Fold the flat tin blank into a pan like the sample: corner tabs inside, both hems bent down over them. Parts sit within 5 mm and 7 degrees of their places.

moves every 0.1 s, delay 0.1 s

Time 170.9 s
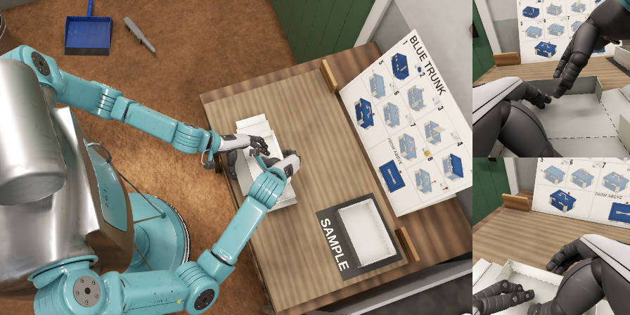C571 R528788346472581552595516526055t515511624i521582625m504582625e476759257 L511797344542581459422510438096t517512622i521394624m503394625e407773382

R502507500502502493500 L494497500506500493500m493511502
R500510500503501490500 L493492498508498489500m495509502e485504495
R498514499503500488500 L493489498509497486500t497498500m501499500e483505492
R497515499503500488500 L493489498509497484500t497499500m505492498e481506489
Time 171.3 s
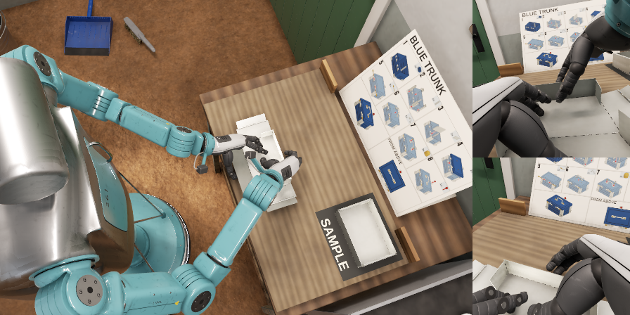C571 R529792346483582555597503525055t515511624i521582625m504582625e472763254 L509794344555578469426529440094t518508623i521394624m496404627e401774381

R496516499502500490500 L493490497508496484500t497503500m506490498e481506487
R496515499502500491500 L493492497508496485500t498504500m506493498
R496513499502500494500 L493494497508496485500
R497510499501500496500 L493495498508496485500
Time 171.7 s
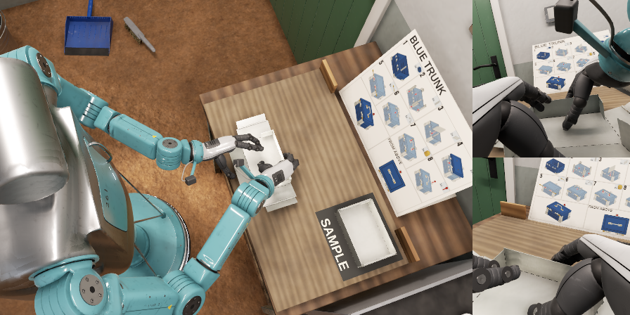C571 R528797346493581558596490525055t516511624i521582625m504582625e466767252 L507790344571568480436549441096t516511623i521394624m503395625e393776375

R498511500 L494496498508496486500t499501500m501499500
R498510500t496498500 L495497498508496487500
Rt494498500 L496499498508495487500
Rt493498500 L498499499508496488500
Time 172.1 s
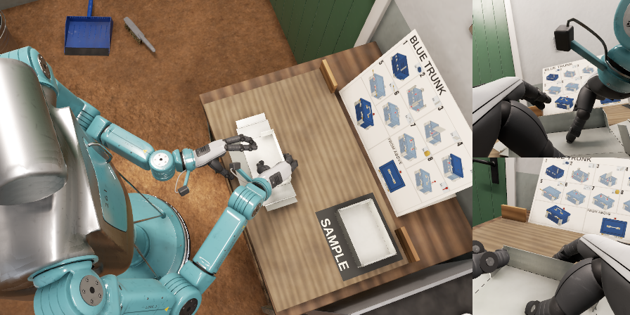C571 R528797346495581559596488525054t520513624i521582625m504582625e466767251 L504788343584554492451567444096t515512623i521394624m504393625e390777371

Rt492497500 L504500501505498492500
Rt491497500 L510502504
Rt490496500m500500501 L512502504
Rt489496500 L512503504
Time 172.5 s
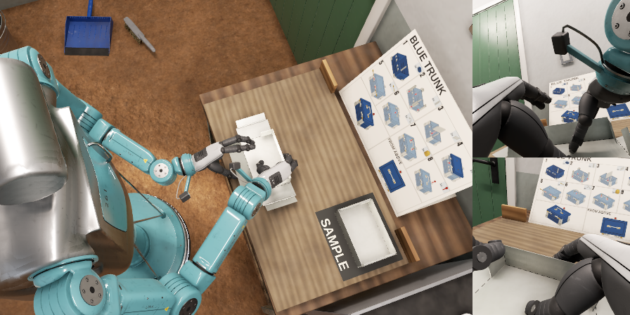C571 R528797346495581559596488525054t519514624i521583625m504583625e466767251 L506787343589546496459574447096t516513623i521394624m504393625e393777371

Rt488495500 L514504505
R499510500t488493500m500498500 L514504505t498496501
Rt488492500i500497500m500497499 L514503505t497494502
Rt488491499m500496499 L512501505t496493502
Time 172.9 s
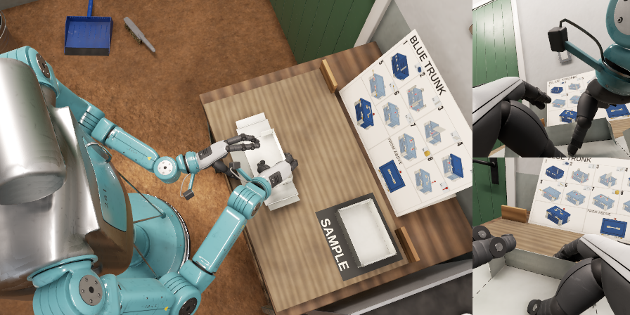C571 R528797346495581559596488525054t518515624i521584625m504585626e466767252 L509787344588547495458573446096t518517621i521394624m504393625e395777371

Rt487490499i500496500m500495499 L510498505t495492502
Rt487490499 L508494505t494490503
Rt486490499m500495499 L507490504t495490503
Rt486489499i500497500 L506488503t498490503
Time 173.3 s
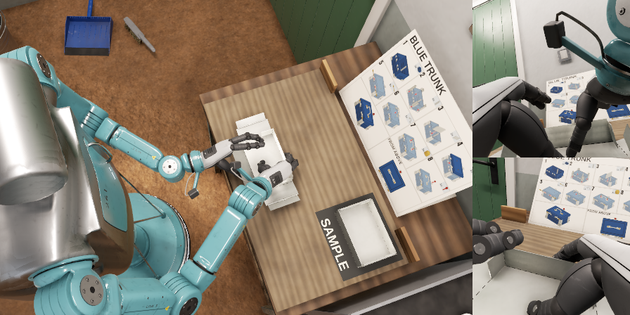C571 R528797346495581559596488525054t517514624i521583625m504584626e466767252 L512786345588547496458573447096t514516622i521394624m504393625e397777371

L507490504t499490502
Rt485489498i500497500m501496499 L508490505t500490502
Rt485489498 L508491505t501490503
L508493504t502488503
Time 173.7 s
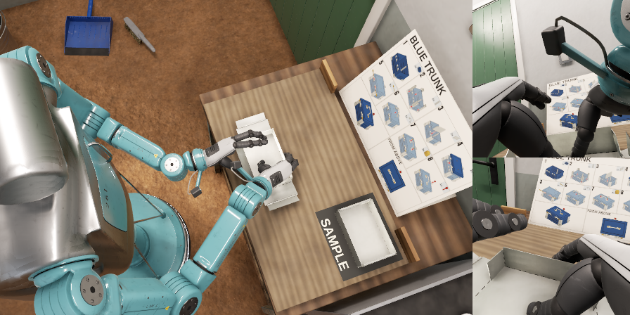C571 R528797346495580559596488524054t517513624i521582625m504582625e466767252 L514783346588547497459574447096t512514622i521394624m504393625e398777370

Rt485489498 L507495503t503489503
Rt484489498 L506496503t504487504
Ri500499500m500497500
Rt484488498 Lt504490503
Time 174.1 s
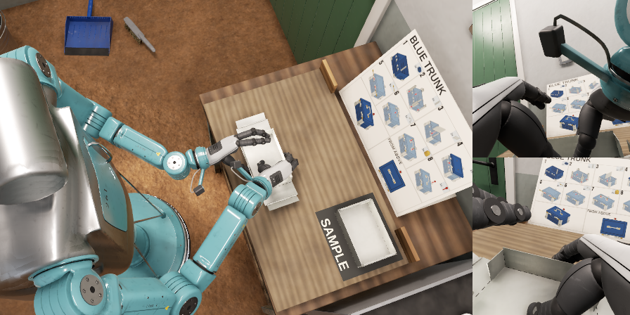C571 R528797346495580559596488524054t516513624i521581625m505582625e466767252 L515782346588547497459574447096t512514622i521394624m504393625e399776370

Lt504491502
Ri501499500 Lt505491502
Lt505492502
Rt484487498 Lt504495501
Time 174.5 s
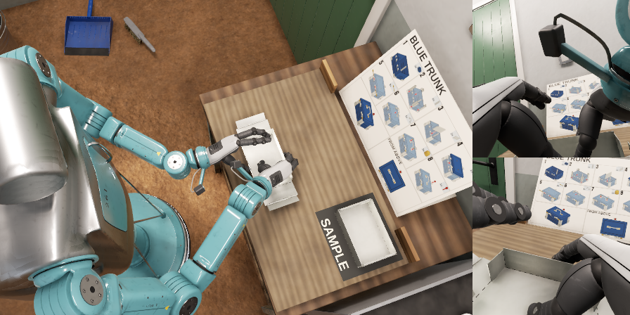C571 R528796346495580559596488524054t516512624i521581626m504582625e466767252 L515782346588547497459574447096t514512623i521394624m504393625e399776371

Rm500498500
Rt484487497i499500500
hold
Rm499498500
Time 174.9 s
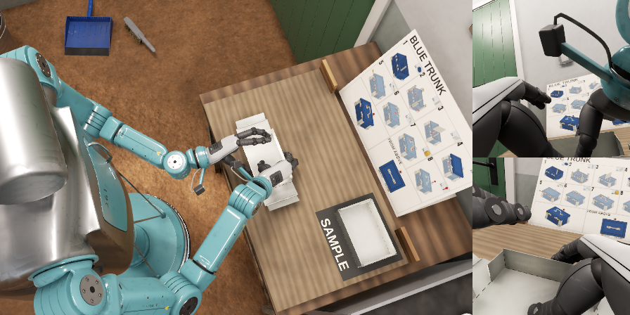C571 R528796346495580559596488524055t515512624i521582626m504582625e466767252 L515782346588547496459574447096t516511623i521394624m504393625e399776371

Rt490488499i500499500 Lt502496501
Rt498501500i500495499m500497499
Rt501510500i500491499m501495499 Lt501495501
Rt500514499i500489499m501494499
Rt499509499i499491499m500495499
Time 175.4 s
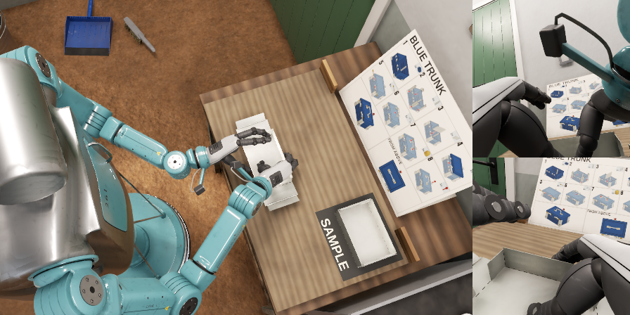C571 R528797346495581559596488525052t518515624i522581625m505582625e466767252 L515782346588547497459574447096t516512622i521394624m504393625e399776371

Rt497501500i499494500m500496500 Lt501495501
Rt497494501i499496500m499497500
Rt496492501i500497500m500498500
Rt496490501i500498500 Lt501495501
Rt496489501m500498500
Ri500499500m500499500 Lt500495501
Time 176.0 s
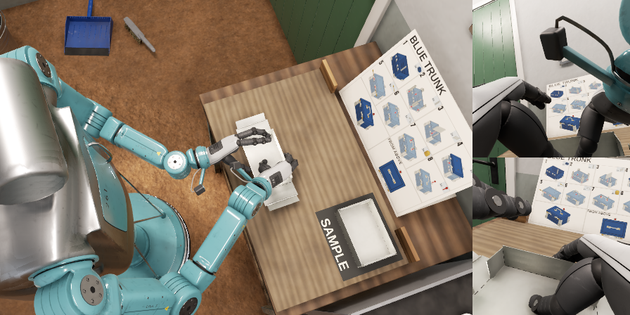C571 R528797346496581559596487525047t521520624i521582626m505582626e465767252 L515782346588547496459574447096t515512622i521394624m504393625e399776371

Rt496488501
hold
hold
Ri499499500
hold
Rt495489500
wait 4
Lt501495501
Ri500499500
hold
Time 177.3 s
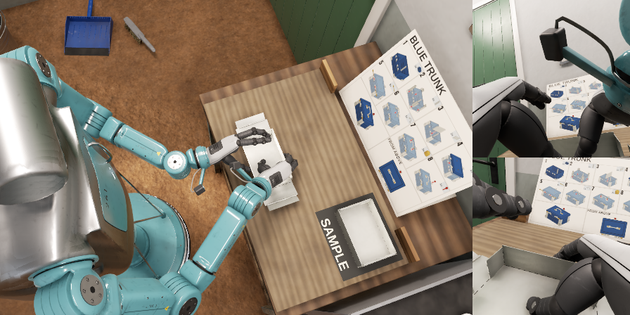C571 R528797346496581559596487525050t521518624i521582626m505583626e465767252 L515782346588547496459574447096t515512622i521394624m504393625e399776370

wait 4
L506498503
L508498504
L507498503
Lt501495501
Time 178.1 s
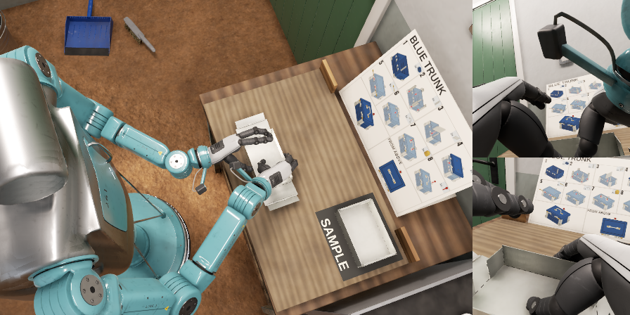C571 R528797346496581559596487525050t521518624i521582626m505583626e465767252 L517782347588547496459574447096t515512622i521394624m504393625e400776370

hold
L503498502
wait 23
R500499501499498502500t494489501i500501500m499501500 L496496501497498504500e496501498
R502489503498496502500t494481501i500510501m499510500e514491498 L490493499494498509500e493501500
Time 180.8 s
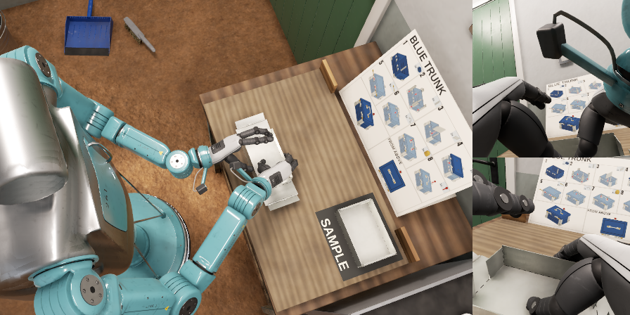C571 R528797346495581559596488525051t521517624i521582626m505583626e466767251 L517781347588547496458573447096t515511622i521394624m504393625e400776370

R504479504499497502500t496480501i500520500m500519500 L490493498492500513500e495500505
R506472502499498502500t499480498i500521498m500521499 L492494498491502514500t500502501e500499507
R508472497501499502500 L495494499491504515500t499504500
R510475492503499502500 L498495499491505515500
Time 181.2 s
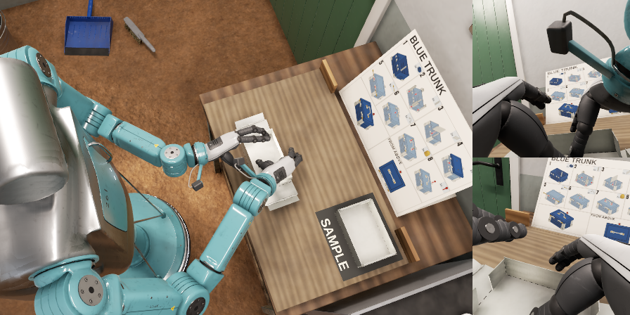C571 R530788347490582557595491529095t516492624i521603625m504602626e473762251 L512779346578562489446557439096t516509624i521394624m504393625e399776373

R512481486505498501500m500502500 L499496498490506514500t499502499
R515486480506497501500 L500497498490507514500e516493519
R516490477507497500500 L500498498491508514500t500501500e521490527
R516493476508497500500 L501499498491509514500
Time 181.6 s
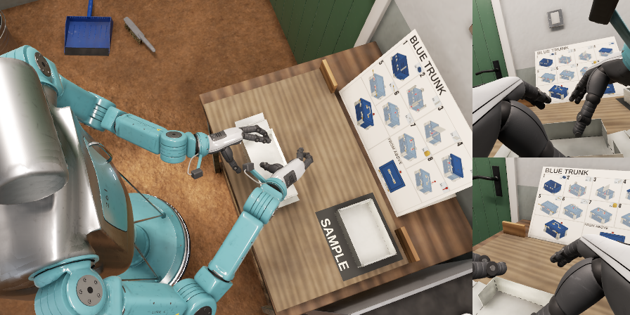C571 R536780339487576563594490532096t516488623i521602625m504606625e476759244 L511778344559575471428533439096t515512623i521394624m504393625e406773380

R516496475508497500500 L501499497491509514500
R516497474507498499500 L501499497491509514500
R515498474507498498500 L502500497491509513500
R514500474506498498500 L502501497490509513500
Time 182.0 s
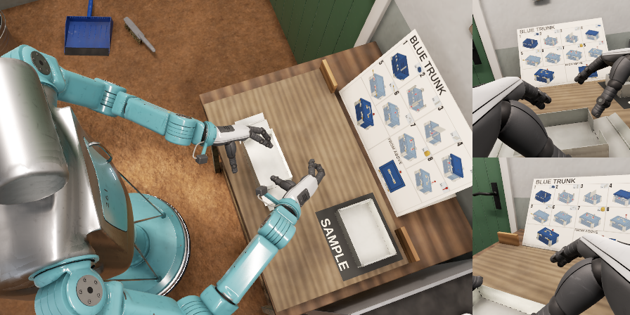C571 R542779330485570570593486534096t516488623i521602625m504606625e477757234 L511778343542580456417513445096t515512623i521394624m504393625e413770386

R513502474506499497500 L502501496490509513500
R512504474505500497500 L502502496491509513500
R511508474504500497500 L503503495491509513500e517488508
R511510475504499497500 L503505494491509512500e517489506
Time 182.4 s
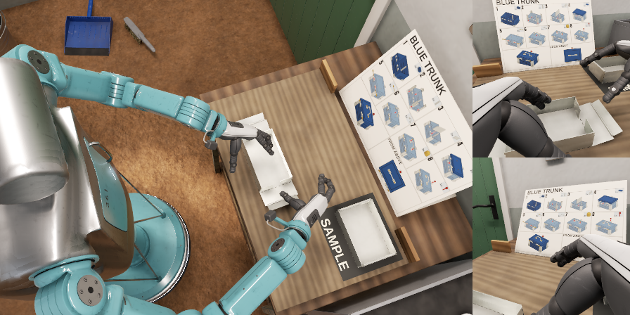C571 R547779319487565575592480533096t516488623i521602625m504606625e476755228 L511779340520579442411490456096t515512623i521394624m504393625e419765389

R508514483503499498500 L504509491493507510500
R504517491 L504513489495505507500
R501511497 L502509492497503503500
R500504499 L500504498499501501500
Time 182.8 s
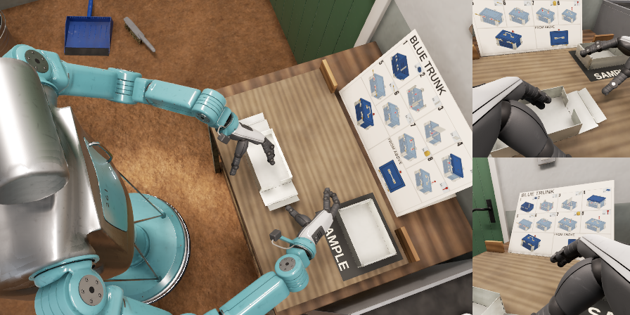C571 R550785313488562577591476533096t516488623i521602625m504606625e474757229 L512783336504574433409474467096t515512623i521394624m504393625e424764388

L500501500
hold
hold
hold
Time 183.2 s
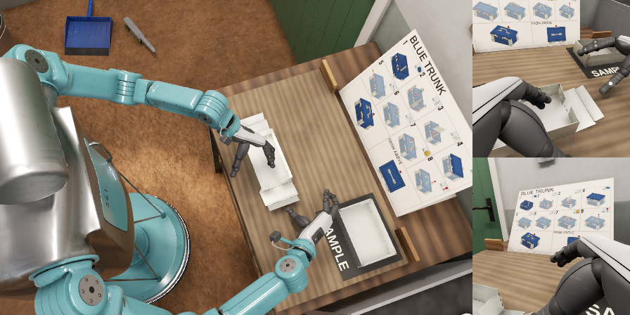C571 R550785313488563577591476533096t516488623i521602625m504606625e474757229 L512783336503574433409474467096t515512623i521394624m504393625e424764388

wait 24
R499511501 L500511499
R499522502 L500520498e495501503
R498524504 L500522498e497499507
R498518506 L500518500e498499505
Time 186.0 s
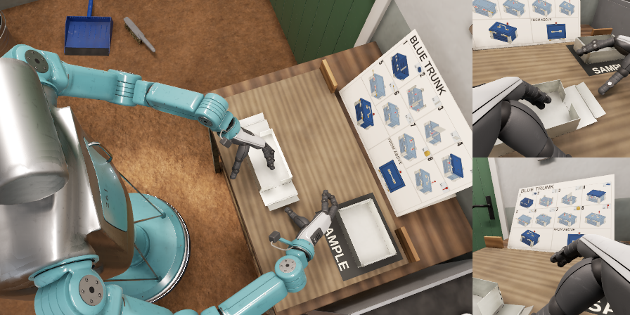C571 R550791314488562577591476534096t516488623i521602625m504606625e473759232 L512788336503574433409474467096t515512623i521394624m504393625e423764389

R496512510 L500517500e497502500
R495507513 L500515500e496503498
R495504514 L500511499e498502498
R497502512t499500500 L499509497
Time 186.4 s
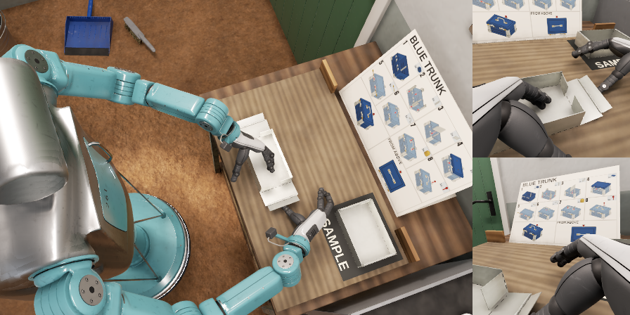C571 R548795318488563577591476533096t515487623i521602625m504606625e472761235 L513793336505574433409476466096t515512623i521394624m507396625e422764389

R496499511 Lm497497501
R496495510 L499508497
R497490510t502503501 Lm496497501
R497487511
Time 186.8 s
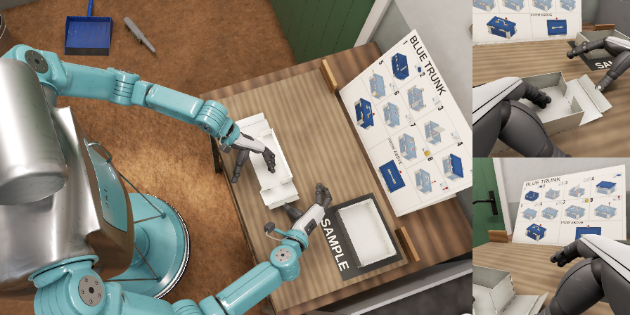C571 R547793321487563577591476534096t510486622i521602625m504606625e473760235 L513793335506574434409477466096t515512623i521394624m508395625e422764389

R496487512t506503502 Lm495497501
R496489513t508503502
R496492515t509504502e503498501 Lm494497501
R495494516t510504502e503498503 Lm493498501
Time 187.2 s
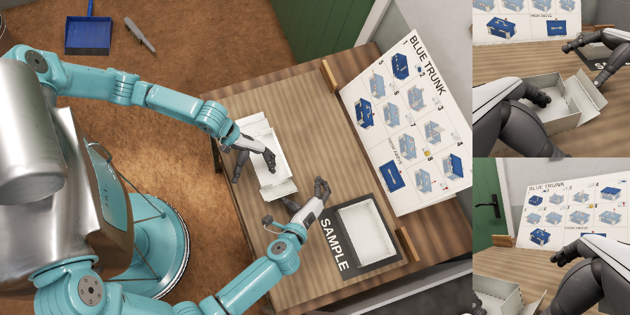C571 R546789324488563577591476534096t511486622i521602625m504606625e474759235 L513793335506574434409478466096t515512623i521394624m508393625e422765389

R495497516t509504502
R495499515 Lm492499501
R496501515t506503501
R497500513 Lm492499501
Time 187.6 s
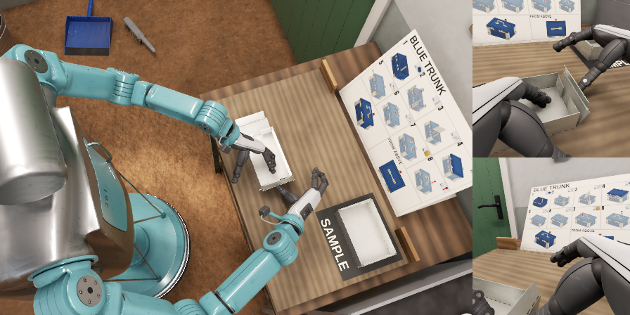C571 R543787331488563577591476534096t517488623i521602625m504606625e475759237 L513793335507574433408478466096t515512623i521394624m507393626e422764389

R499493505499501499500 Lm491499500
R501486499497502499500t503503501
R500484503496502499500 Lm491500500
R498488510496502499500t500501500 Lm491500500
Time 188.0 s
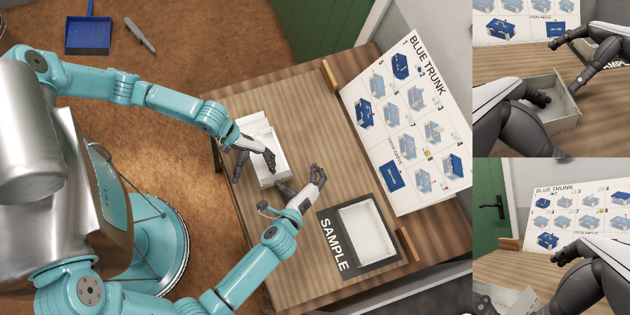C571 R543783332489566575591476534096t520490624i521602625m504606625e475759237 L513793335507574433408478467096t515512623i521394624m505393625e422764389

R496496514496501498500t496498499 Lm491500500
R496503513496501498500
R496510511495502498500t497498499
R496513509496502499500 L497508501m491501501
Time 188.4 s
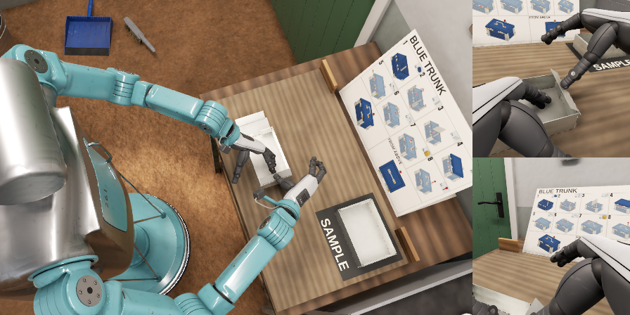C571 R542782336492570571591476534096t516489623i521602625m504606625e475760241 L513793335507574433408478467096t515512623i521394624m504393625e422764389

R499506502t498499500 L495497502
R503496493501500500500t497499500 L493485502
R506495485502499500500 L496475500m494502500
R506500482502499500500 L500471496m503501500
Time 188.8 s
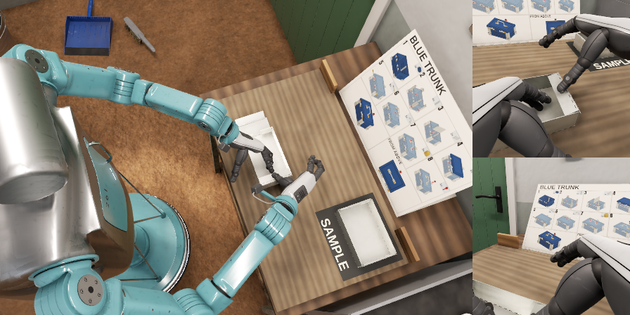C571 R542783335493571570591476533096t515487623i521602625m504606625e475760239 L511789335504574433409475467096t515512623i521394624m496393626e422763390

R504511488502500501500t500501500 L503484491m506500500
R502518496502500501500t501501500 L505499487m506500500
R499515502 L504511489m505500499
R499508503 L502515494
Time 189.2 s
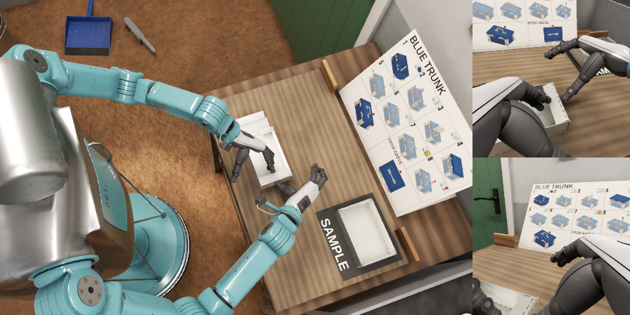C571 R543788332492569572591476533096t515488623i521602625m504606625e474760238 L513785331503574433409474467096t515512623i521394624m502394626e426763387

R499503503 L502515494
L502514492
L503510490
R500501501501500500500 L503506490
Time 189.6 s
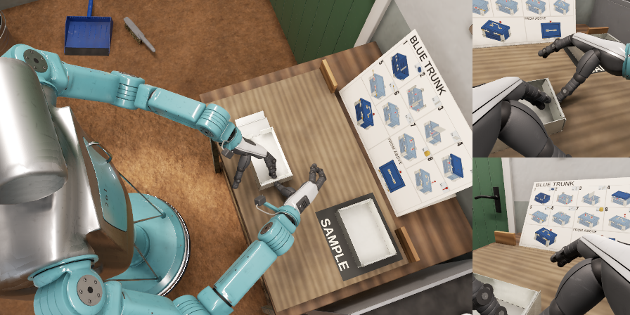C571 R543788332492569572591476534096t513487622i521603625m504606625e474760238 L514789329504574433409475466096t515512623i520393624m504394625e425764385

Rt503501501 L502503493
R500500500 L500501497
R502499495t505501500 L498499506i503502501
R503495489t505501500 L496495516499501499500
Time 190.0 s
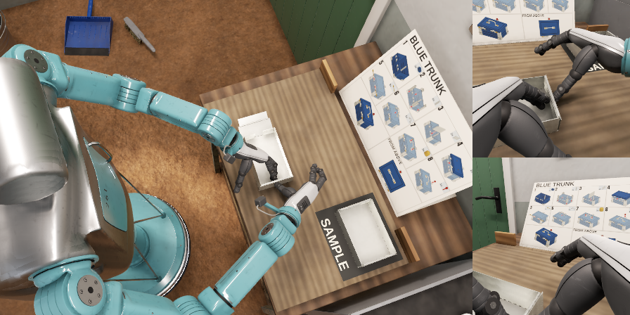C571 R543788332491569572591476534096t513487623i521603625m504606625e475759237 L514790328504574433410474466096t515512623i520393624m504394625e425764384

R499483491499501500500 L496482525500500495500
R491471497497501500500t499500500 L497471531501500490500i499500500
R482472506495500503500 L501473538501500488500
R475479512494500507500t499499500 L504482543500500487500
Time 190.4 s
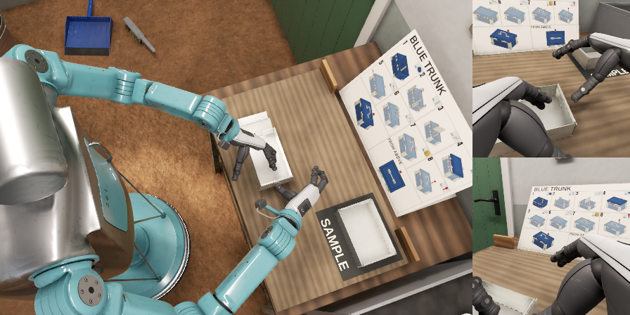C571 R541780329492571570591477534096t517488623i521603625m504606625e474759234 L513782339511574434407483466096t515512623i522395624m504394625e420763393

R471488517494500510500t499499500 L506489547500500487500
R469493518494501511500 L506493548500500488500
R469497518494500512500 L507496548500500488500
R469499519494500512500 L507498548499500488500
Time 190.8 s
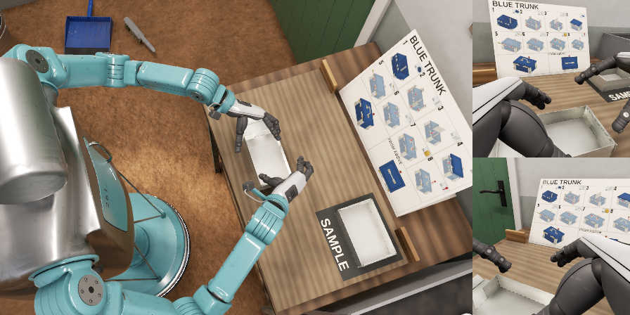C571 R527775336480575563594496534096t515487623i521603625m504606625e474760239 L517777361526570434406503466096t515512623i521395624m504394625e413761404

R470501519494500512500 L508500548499500488500
R470503519494500512500 L508502548500500488500
R471506519495499512500 L507505547500500489500
R473510518495499511500e501501517 L506510545500500490500
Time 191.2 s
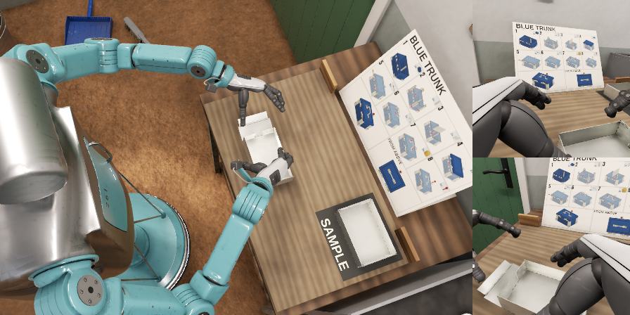C571 R514776344467575557593515534096t515487623i521603625m504606625e473762247 L520777381537565433408518466096t515512623i521395624m504394625e408756412

R480516515496500509500 L505520534500500493500
R488519510497500507500 L503526520
R495514505 L501518507
L500507501
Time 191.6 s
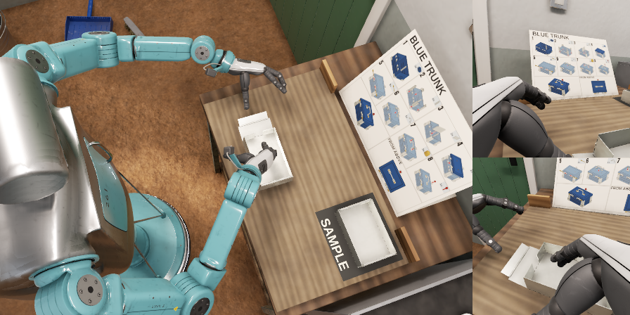C571 R508783348459574553591526533096t515487623i521603625m504606625e473762252 L522785391541562433409524466096t515512623i521395624m504394625e408757412

R500501500
hold
hold
hold
hold
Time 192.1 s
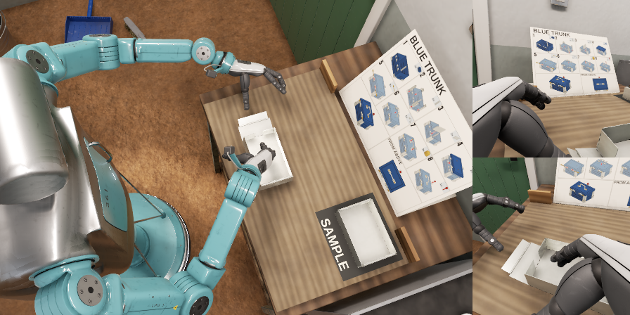C571 R508783349459574553591526533096t515487623i521603625m504606625e473763252 L522785391541562433409524467096t515512623i521395624m504394625e408757411

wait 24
R501510502500502500500 L506511500500502500500
R503520504500504500500 L512520499500504500500
R503522504500504500500 L511522496500504500500
R502519502 L507518494
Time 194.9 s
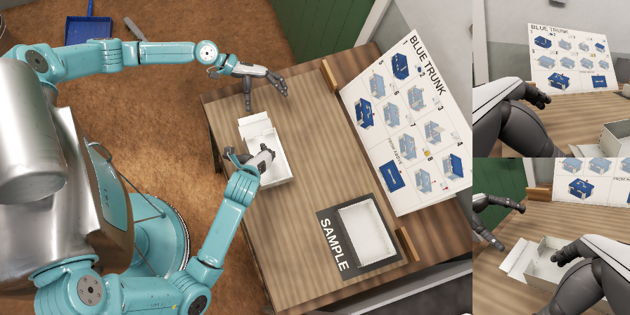C571 R509789350461574555592526530096t515487623i521603625m504606625e470764253 L525792390538562431408524471096t515512623i521395624m504394625e414758406

R500517501500501500500 L504513490
R499515501 L504508487
R499512501 L504504486
Rm497503500 L504502488
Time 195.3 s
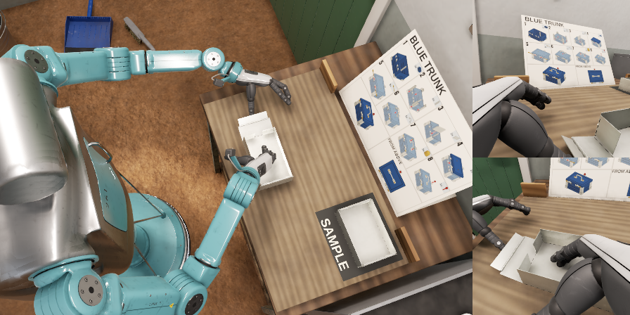C571 R509793350463574556593524529096t515487623i521603625m507604625e469765253 L526795386538562431408524471096t516512623i521395624m504394625e417759403

R497509501m497503501 L504499489
R497508501m496504501 L503495490
L503490490
L504487489t504499501
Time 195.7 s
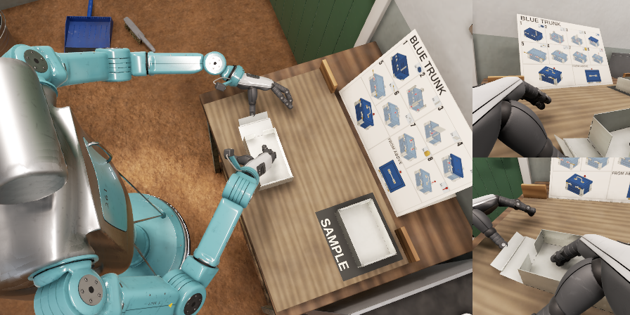C571 R509793351464574557593523529096t515487623i521603625m508606625e468765253 L527793383537563432407524471096t510513622i521395624m504394625e417759404

Rm495503501 L505487488t506499501
Rm494503501 L505489487t508498501
L505491485t509497502
Rm493502500 L505494484t510497502
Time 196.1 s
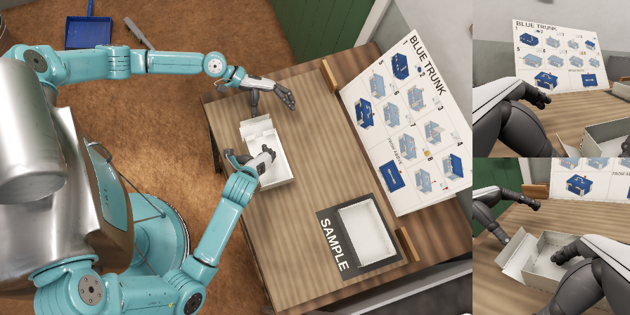C571 R509793351464574557593523529096t515487623i521603625m508608625e468765253 L529788379537563432407524472096t512514622i521395624m504394625e417758405

L506497484t509496502
Rm492501500 L506500485t508497502
Rm492500501 L505500486
Rm491500501 L504500488t505497501
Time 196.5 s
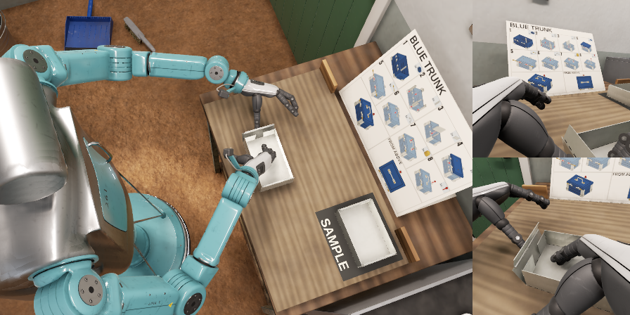C571 R509793351464574557593522529096t515487623i521603625m507608625e468765253 L530788373537563432407524471096t518513623i521395624m504394625e419758403

Rm491499501 L502493495501499500500t503497501
Rm490499500 L501486500503499501500
L502484497504498501500t504497501
L504488490505498501500
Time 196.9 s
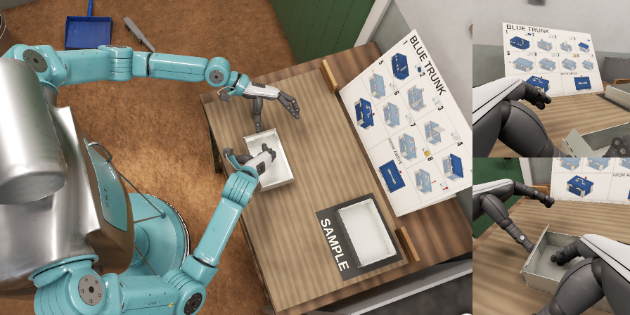C571 R509793352464574557593522529096t515487623i521603625m505608625e468765253 L531784372537565434407524472096t519511624i521395624m504394625e419758404

L505496487504498502500t497501500
Rm491498501 L505502487504498502500t496502499
L504509488504499501500
R498508496 L503513490504499501500t499501500
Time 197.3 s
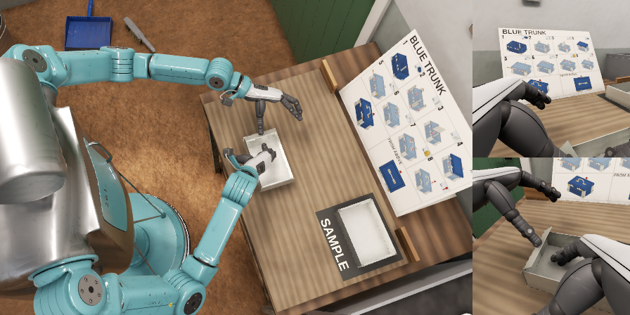C571 R509793352464574557593522530096t515487623i521603625m504608625e468765253 L532782368537570439407524471096t515512623i521395624m504394625e421758401

R497498495m491497501 L500506498
R496485494 L498495507500499500500t497500500
R497475497m494497501 L496494516498500499500
R498471503m503500500 L495501518497501498500
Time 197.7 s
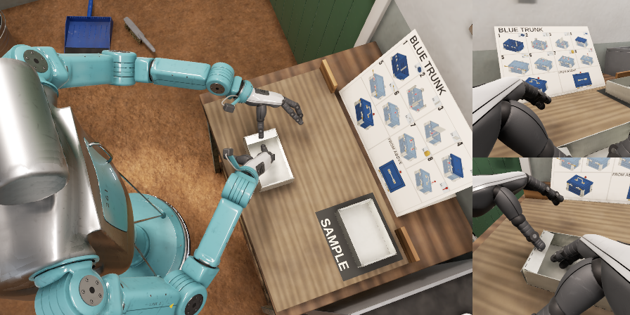C571 R508787350462574556592525529096t515487623i521604625m496605626e470765253 L532782369537571440407524471096t515513623i521395624m504394625e420758402

R497484509m506501499e511491505 L496511513t500499500
R496500513m507501499e511491504 L499517504498500499500
R497511510e505496503 L501514498t501500500
R498515506m503501500 L501508496
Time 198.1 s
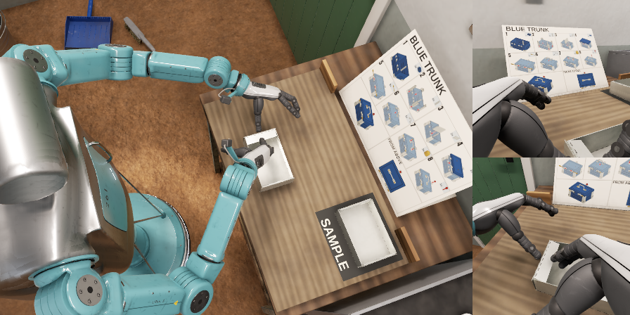C571 R506784354462574555592526529096t515487623i521604625m502606625e473762255 L531787372538569438408524471096t515512623i521395624m504394625e419758403

R498514506
R497513508
R497510509i500503499
R496507509 Lt502500500
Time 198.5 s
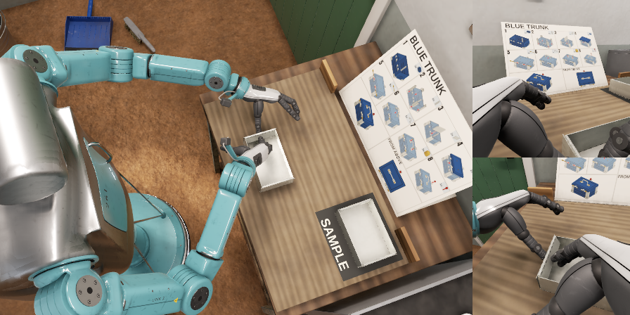C571 R506789356462574556592526528096t515487623i520604625m504607625e472763257 L531788372538569438408524471096t514512623i521395624m504394625e419758403

R497503507i502502499 Lt503500500
R498501503 L500501500
R502499494 L498499505t504499501
R505497486i504501500 L497497511t505499501
